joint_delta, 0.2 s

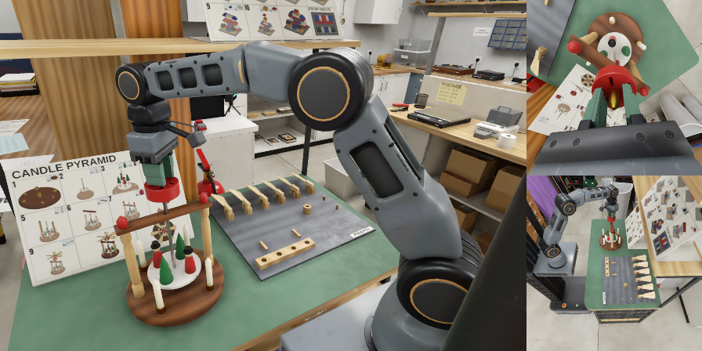R joints -36 31 69 0 80 -15, 486 314 324, -1 -1 -100, -78 63 0, 27. Torso joints 586. Base. Camera -103 389 622, 78 -42 -47, -47 -88 2

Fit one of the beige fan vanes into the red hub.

R501499472500529499500 B500500500
